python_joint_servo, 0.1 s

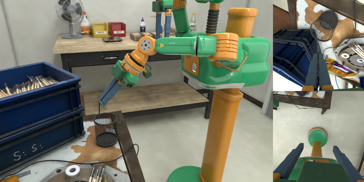R joints 160 -10 -127 49 -11 110 -131, 279 11 344, 0 0 -100, 0 -100 0, 80. L joints 120 43 -118 84 96 -50 69, 545 182 182, 61 -17 -78, -32 85 -43, 2. Torso joints 690. Camera 600 787 480, -25 -88 -40, -96 27 0
right.servo_j([2.797, -0.177, -2.215, 0.864, -0.184, 1.923, -2.278])
right.gripper.move(0.080)
left.servo_j([2.090, 0.750, -2.052, 1.461, 1.670, -0.874, 1.202])
left.gripper.move(0.002)
torso.move(0.690)

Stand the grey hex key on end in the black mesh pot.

left.servo_j([2.075, 0.672, -2.032, 1.421, 1.656, -0.916, 0.958])
left.gripper.move(0.000)
